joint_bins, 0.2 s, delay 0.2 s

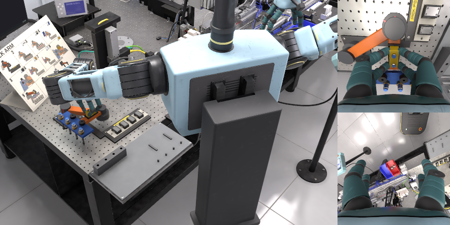R joints 36 120 -11 131 -53 95 120, 288 -348 497, 0 0 -100, 0 100 0, 112, tips 19 -66 131, 19 66 131, -19 66 131, -19 -66 131. L joints 57 52 -80 74 -107 68 -124, 499 352 113, 0 2 -100, -85 -53 -1, 13, tips 19 15 129, 19 -14 130, -19 -14 130, -19 14 130. Torso joints 923. Base. Camera -758 396 1180, 71 -22 -67, -30 -95 0

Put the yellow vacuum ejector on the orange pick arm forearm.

128 128 128 128 128 128 128 255 128 128 128 128 128 128 128 128 128 128 128 128 128 128 128 128 128 127 128 0 128 128 127 128 128 128 128 128 128 128 128 128 128 128 128 128
